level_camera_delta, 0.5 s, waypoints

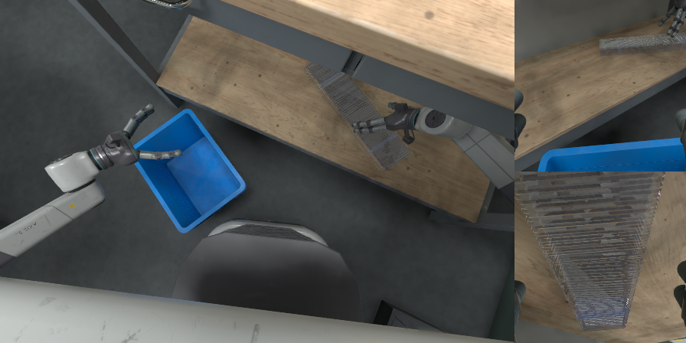R 361 753 298, -30 86 41, -84 -4 -54, 126, tips 0 -75 146, 12 74 147, -12 74 147. L -301 607 207, 75 38 54, 53 14 -84, 126, tips 0 75 145, 12 -74 147, -12 -74 147. Camera 1096, -5 99 15, 100 5 0

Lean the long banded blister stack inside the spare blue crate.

R482560530499499499500t500500500i500499500m500499500
